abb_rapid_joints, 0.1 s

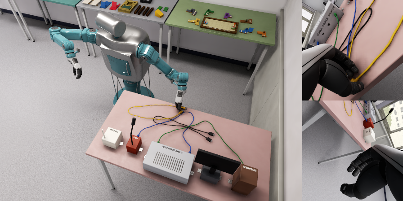R joints 111 72 -80 140 85 -60 -4, 446 -191 133, 32 -11 -94, 34 94 0, 30, tips 15 24 124, 21 69 126, 5 69 125. L joints -8 31 71 123 54 -96 -26, 293 592 16, -3 19 -98, -99 -15 0, 23, tips 15 -28 124, 21 -65 125, 4 -66 126. Torso joints 164. Base. Camera 1259 851 1286, -56 -29 -77, -44 90 -1
T_ROB_R: MoveAbsJ [110.7,71.9,-80.4,139.6,84.9,-60.1,-4.4], vmax, fine, tool0;
T_ROB_R: g_MoveTo 30.0;
T_ROB_R: Set_thumb [15.5,24.2,124.1];
T_ROB_R: Set_index [21.2,69.2,125.6];
T_ROB_R: Set_middle [4.5,69.2,124.9];
T_ROB_L: MoveAbsJ [-7.8,30.7,70.9,123.1,54.1,-96.1,-26.0], vmax, fine, tool0;
T_ROB_L: g_MoveTo 22.5;
T_ROB_L: Set_thumb [15.3,-27.8,124.4];
T_ROB_L: Set_index [21.0,-64.9,125.3];
T_ROB_L: Set_middle [4.2,-65.7,125.7];
Set_torso [164.1];
Set_base [0.0,0.0,0.0];

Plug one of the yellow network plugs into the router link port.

T_ROB_R: MoveAbsJ [110.7,71.7,-80.4,139.6,84.9,-60.2,-4.2], vmax, fine, tool0;
T_ROB_R: g_MoveTo 29.4;
T_ROB_R: Set_thumb [15.8,24.5,124.4];
T_ROB_R: Set_index [21.3,69.8,125.4];
T_ROB_R: Set_middle [4.5,69.2,125.0];
T_ROB_L: MoveAbsJ [-8.0,30.2,70.6,123.0,53.8,-95.6,-26.4], vmax, fine, tool0;
T_ROB_L: g_MoveTo 22.8;
T_ROB_L: Set_thumb [14.8,-27.4,124.3];
T_ROB_L: Set_index [21.1,-65.1,125.6];
T_ROB_L: Set_middle [4.2,-65.6,125.7];
Set_base [0.0,0.2,0.0];
